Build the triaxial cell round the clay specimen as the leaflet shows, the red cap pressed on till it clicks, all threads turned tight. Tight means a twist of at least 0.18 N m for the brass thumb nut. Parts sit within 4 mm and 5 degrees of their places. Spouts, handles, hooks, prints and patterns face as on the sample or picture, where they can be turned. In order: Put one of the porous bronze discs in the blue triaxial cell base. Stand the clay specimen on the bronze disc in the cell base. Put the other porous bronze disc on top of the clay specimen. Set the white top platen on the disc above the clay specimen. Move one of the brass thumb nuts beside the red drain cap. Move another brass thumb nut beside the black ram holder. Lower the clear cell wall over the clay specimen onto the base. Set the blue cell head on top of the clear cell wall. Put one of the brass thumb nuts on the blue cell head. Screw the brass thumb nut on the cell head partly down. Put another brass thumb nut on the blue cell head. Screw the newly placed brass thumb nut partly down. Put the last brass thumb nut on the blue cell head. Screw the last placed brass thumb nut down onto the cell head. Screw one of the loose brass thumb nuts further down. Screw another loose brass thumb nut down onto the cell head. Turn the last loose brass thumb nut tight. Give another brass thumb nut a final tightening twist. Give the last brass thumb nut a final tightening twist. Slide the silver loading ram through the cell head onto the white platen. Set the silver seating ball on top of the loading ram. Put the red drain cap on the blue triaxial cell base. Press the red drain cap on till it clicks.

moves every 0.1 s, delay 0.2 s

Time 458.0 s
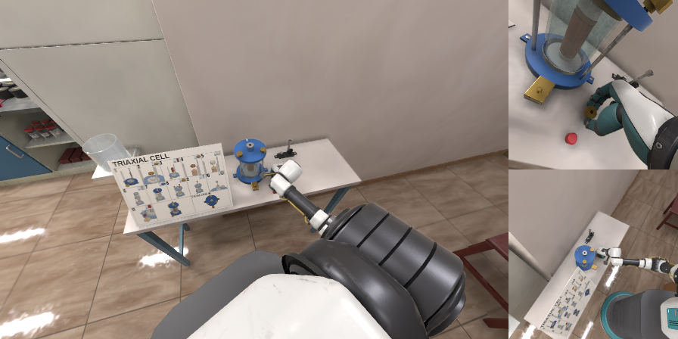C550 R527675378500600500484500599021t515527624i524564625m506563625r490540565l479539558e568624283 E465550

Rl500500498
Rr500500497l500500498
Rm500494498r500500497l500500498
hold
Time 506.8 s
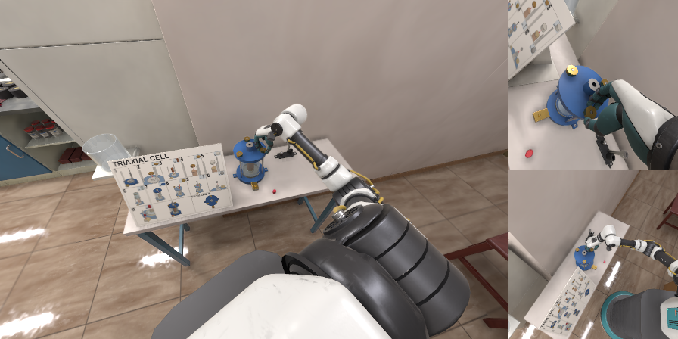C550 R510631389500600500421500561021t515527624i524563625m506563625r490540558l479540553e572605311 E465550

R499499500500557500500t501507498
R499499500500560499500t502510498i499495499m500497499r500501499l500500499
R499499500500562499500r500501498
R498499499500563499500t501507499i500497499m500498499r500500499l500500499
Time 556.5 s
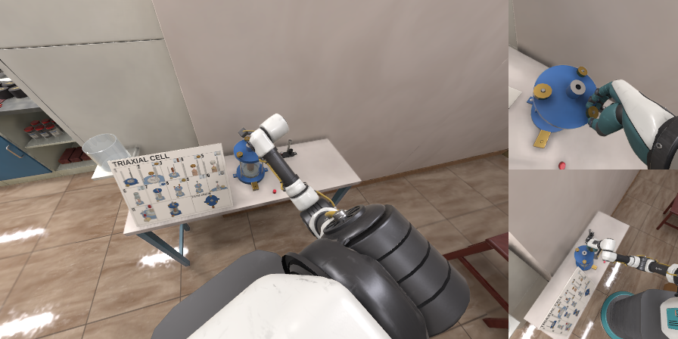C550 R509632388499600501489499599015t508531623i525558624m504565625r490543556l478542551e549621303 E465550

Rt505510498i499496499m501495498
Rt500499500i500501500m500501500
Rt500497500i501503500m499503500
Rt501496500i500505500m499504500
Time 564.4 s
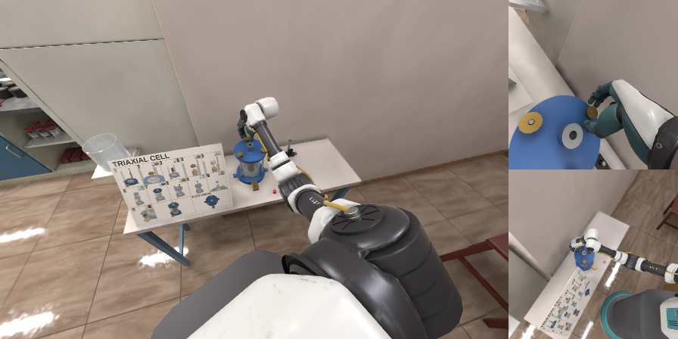C550 R491632407500600500437500578035t514522624i524571625m506571625r490539563l478540557e533610319 E465550

R500495500r500501502l500500501
Rl501499502
hold
Rr500501501l500499501
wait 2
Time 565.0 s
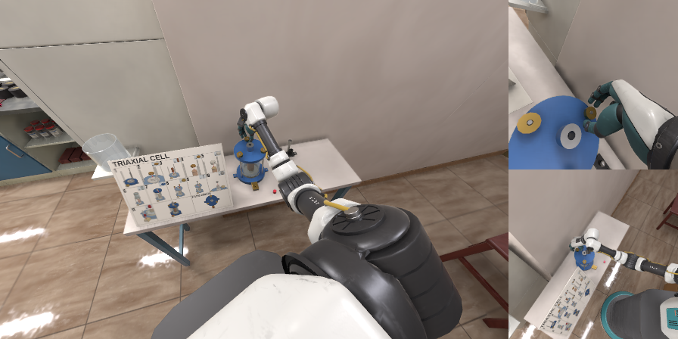C550 R491631408500600500437500578035t515522624i524572625m506571625r490540566l479539560e533610320 E465550

R500487499
R500472498
R499464493501495500500l501500500
R499469484501487499500
R500482477500481499500
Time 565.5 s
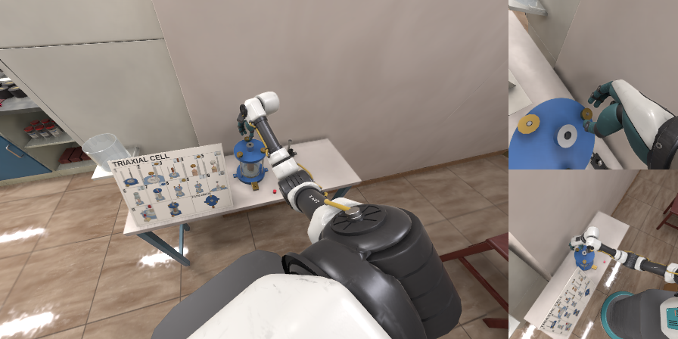C550 R491625408500600500437500578035t515522624i524572625m506571625r490540566l478539560e532609321 E465550

R501492475500479500500
R501499475499479501500
R500501475500480501500
R500501475500479500500
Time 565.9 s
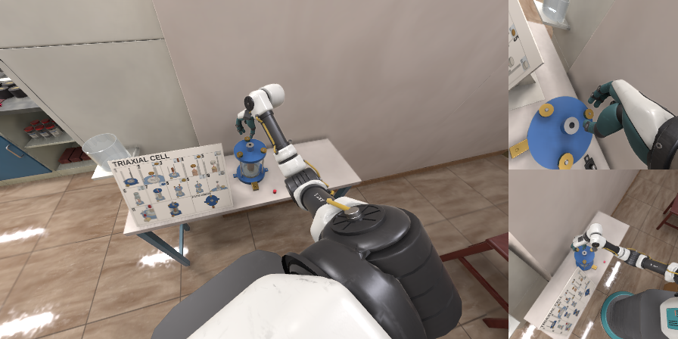C550 R492619400500600501420500561035t515522624i524572625m506571625r490540566l479539560e538608322 E465550

R500501475500479500500
R500500475499479500500
R500501475499479500500
R500501475500479500500
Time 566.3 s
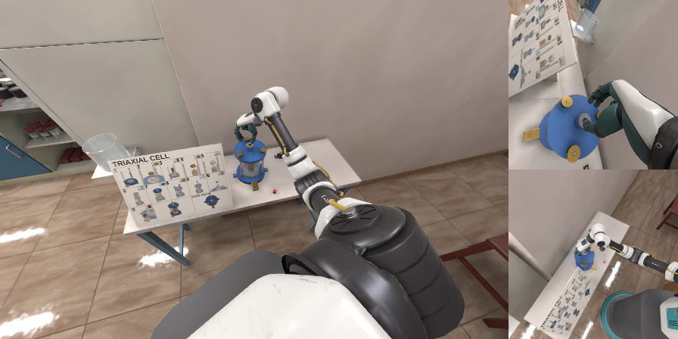C550 R492620391500600501407500537035t515522624i524572625m506571625r490540566l479539560e545608321 E465550

R500501476500479500500
R497501480500479500500
R494503485500479500500
R489504492500480500500
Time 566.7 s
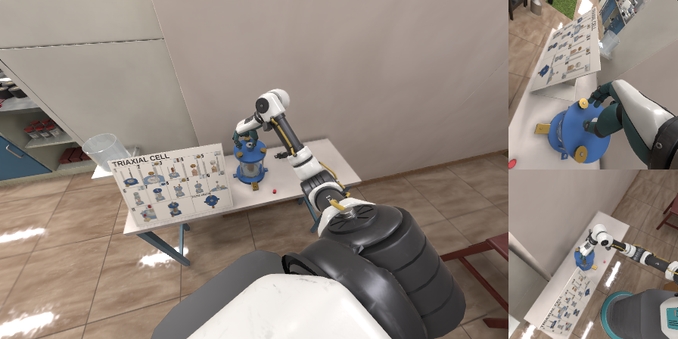C550 R492621382500600501400500509035t515522624i524572625m506571625r490540566l479539560e549608320 E465550

R485505499500481500500
R484508504499482500500
R485513505500484500500t500502500i499497500m500498500
R489516503500489500500t500505500i499495500m500495500
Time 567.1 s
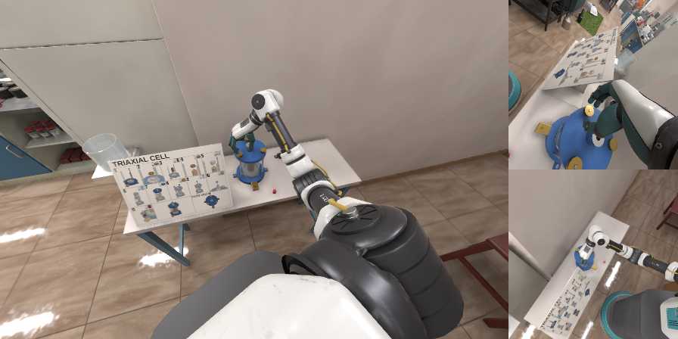C550 R488623380500600501401500483035t515522624i524572625m506571625r490540566l479539560e543608321 E465550

R494518501500494500500i500495500
R498513499t500504500i500495500m500495500
R500506499t500501500i500499500m500499500
Rt501511497i499495498m500495498r500500498l500500498
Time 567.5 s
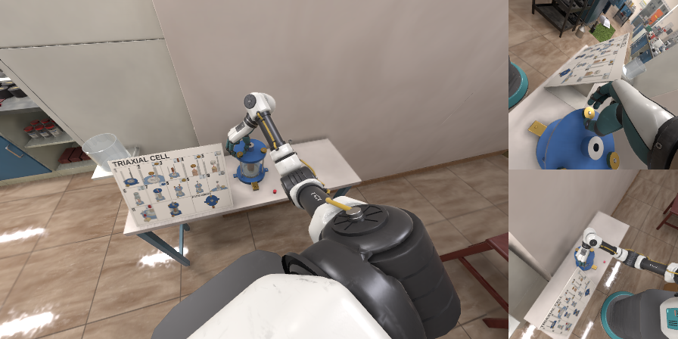C550 R484630382500600500405500470026t515526624i524567625m506567625r490540566l479539560e534607323 E465550

Rt502520494i499491497m500492496r500500497
Rl500500497
Rt502525491i499489497m500489496r500500497
Rt503534485i498485494m499485493r500500497l501500497
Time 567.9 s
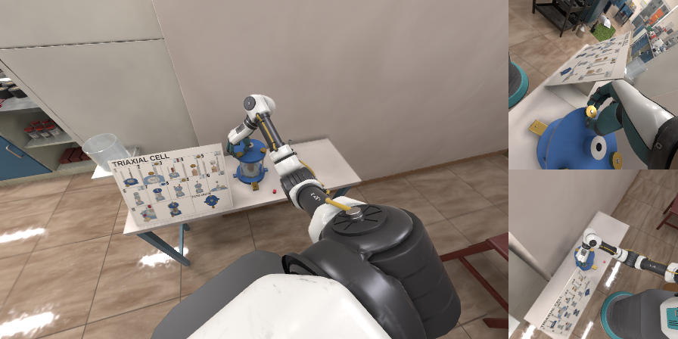C550 R484631382500600500405500470020t515529624i523564625m506564624r490540564l479539558e534607322 E465550

hold
Rt504536484i497483494m499483493r500500497l501501498
Rl500500498
Rr499500497l500500498
Rl500500498
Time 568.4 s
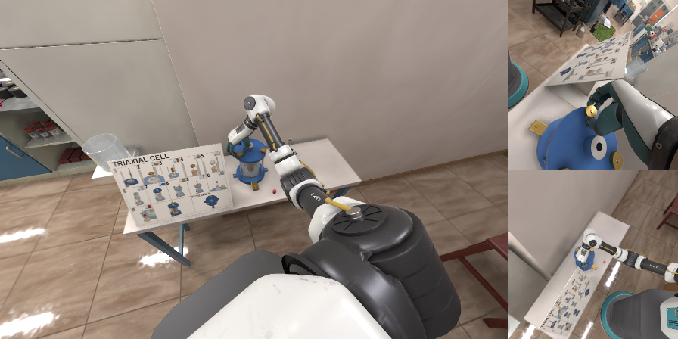C550 R484631382500600500405500470018t516530623i524563624m505564624r491540561l479540555e534607322 E465550

hold
R499498499500508500500r500501498l500501499
R499498499500519500500
R499498498501528500500
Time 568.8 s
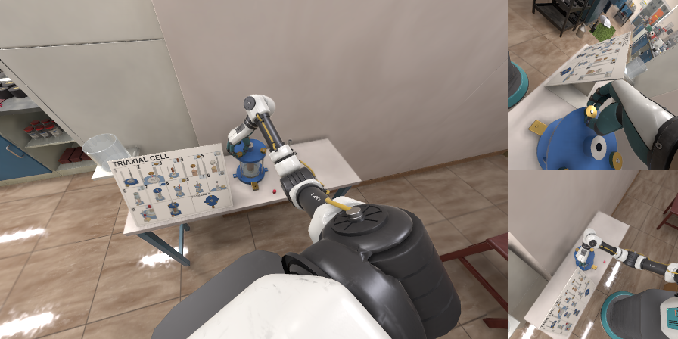C550 R484631382500600500405500470018t516530624i524562625m506563625r490540558l479540552e534607322 E465550

R499498499501532500500r500502499l500501499
R498498499501532500500
R499498500500532500500
R499498501500532500500t513535484i497486495m499482492
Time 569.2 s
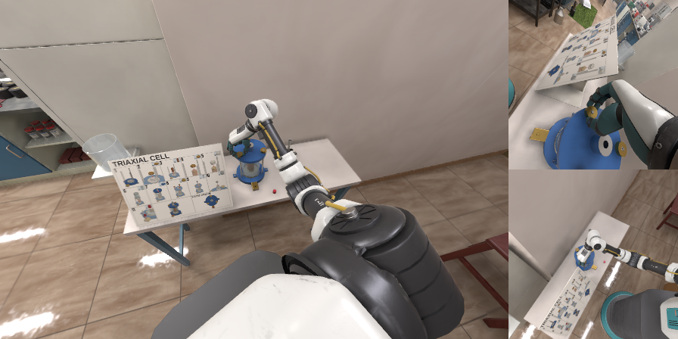C550 R484631381500600500400500499018t510530623i524561624m506564625r490541556l478541552e539612318 E465550

R499499500500500500500t516535484m499481491
Rt519535484
Rt521536484
hold
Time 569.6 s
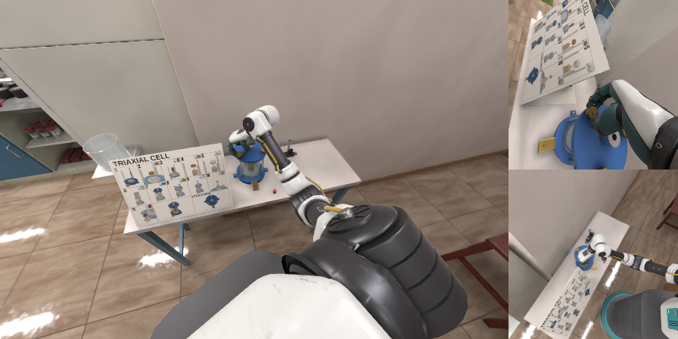C550 R484632381500600500404500529015t503531622i524558624m505564625r490542556l478542551e541616313 E465550

hold
Rt518535484m500482492
Rt510518495i498494498m500491497
Rt500499500i500501500m499500500
Rt500498500i500502500m499502500
Rt501496500i500504500m500504500
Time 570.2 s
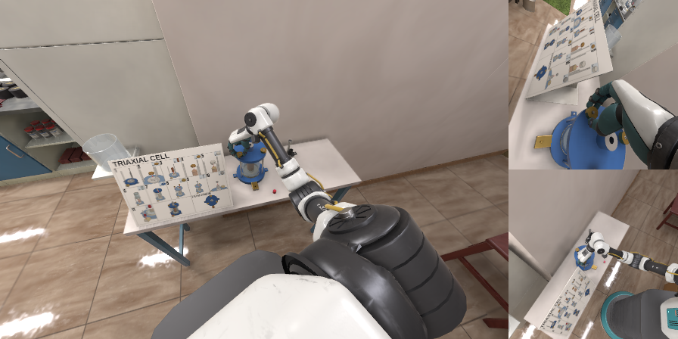C550 R484631381500600500402500518017t507530623i524560624m506564625r490542556l478542551e541614315 E465550

Rt504492500i500510500m500509500r500499502l500499501
Rt508492501i500512501m501507500r500499504l500499503
Rt507496501i499508501m501503500r500497505l501497504
Ri499503501m501499500r500499506l501499505
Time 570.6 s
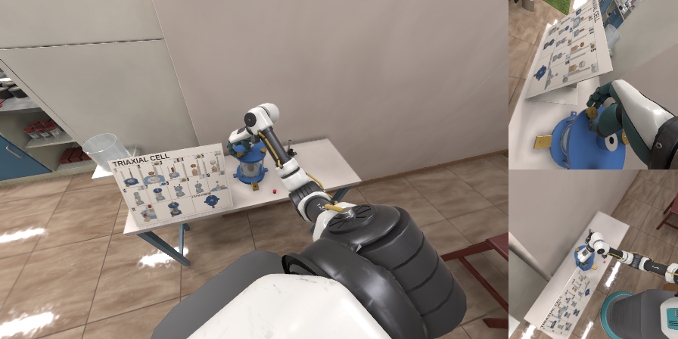C550 R484631381500600500402500519027t507525623i525564624m505569625r490542556l478541551e541615315 E465550

Ri499500500
Rt501501500i500499500r500501503l500500503
R500497500r500500502
R500496502r500500502l500500502
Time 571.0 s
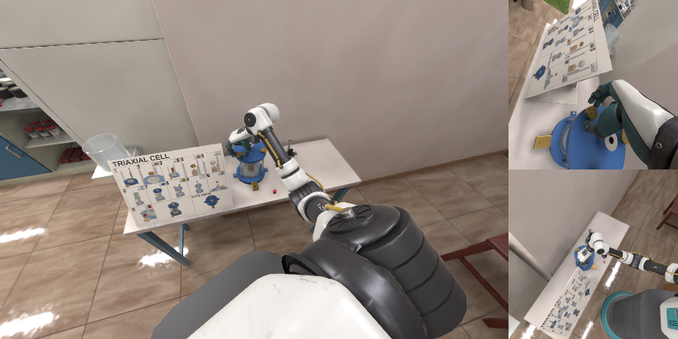C550 R484632381500600500402500519036t514521624i524572626m506572625r490540563l479539557e541615314 E465550

R500496502
hold
Rr500500501
hold
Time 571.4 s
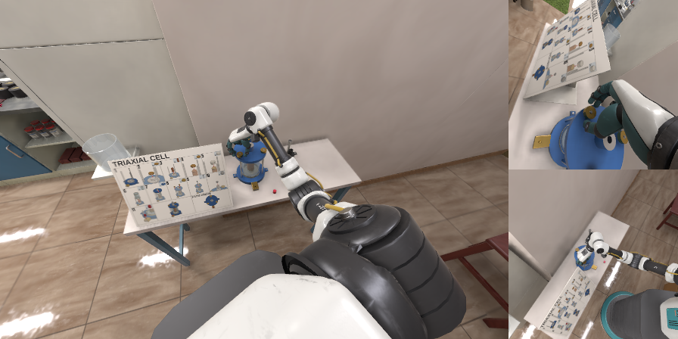C550 R484631382500600500402500519035t514521624i524572625m506572625r490541565l478539559e541614315 E465550

hold
R502484501500501500500
R507470504500503500500t501499500i500501500m500501500
R518465513501509500500
R530474520500515499500
R538484526500519500500
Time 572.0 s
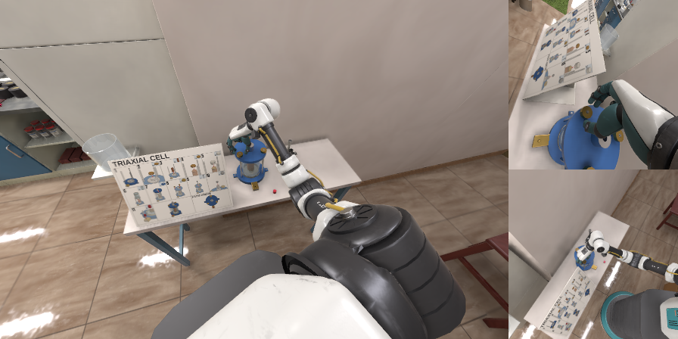C550 R485626383500600500402500521035t515521624i524572625m506572625r490540566l478539559e541612317 E465550

R540490528500521500500
R539494527500521500500
R538495527500520500500
R537495526501520500500
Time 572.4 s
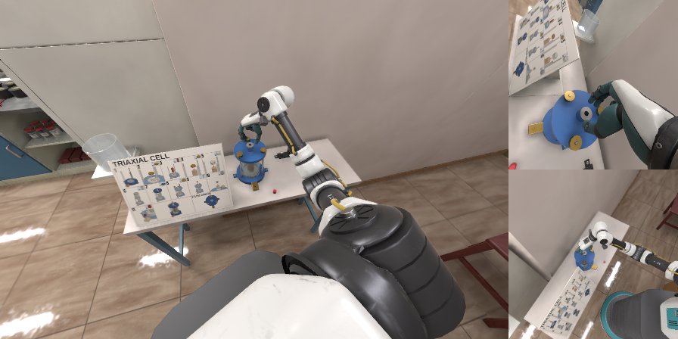C550 R498619392500600500409500542037t515521624i524572625m506573625r490540566l478539559e552606321 E465550

R538495526501520499500
R538495526501520499500
R538495527500520500500
R537495527500521500500
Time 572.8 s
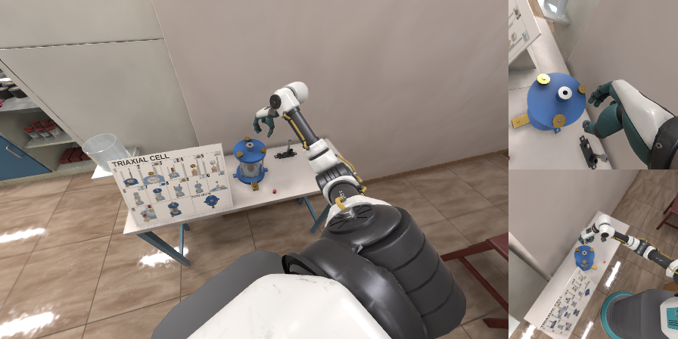C550 R512618403500600500424500565037t515521624i524572625m506573625r490540566l478539559e561601322 E465550

R537495526500521500500
R538495526501520499500
R538495526501520499500
R538496527501520499500
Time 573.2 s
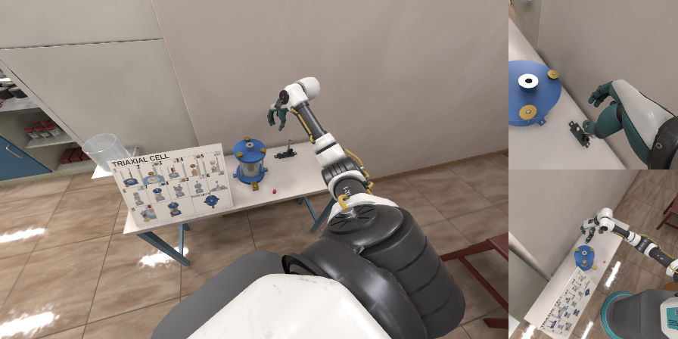C550 R527617414500600499444501583037t515521624i524572625m506573625r490540566l478539559e563597323 E465550

R537501527500520500500
R532516523500517500500
R526532518500514499500
R515546509501508499500
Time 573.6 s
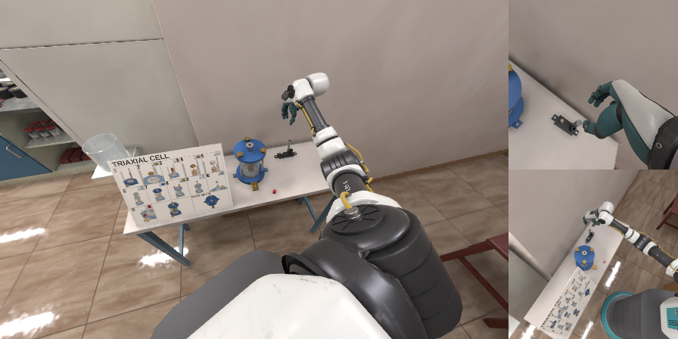C550 R542616425500600500468501595037t515521624i524572625m506573625r490540566l478539559e561593327 E465550

R506551503
R500549498
R499541497
R499532497
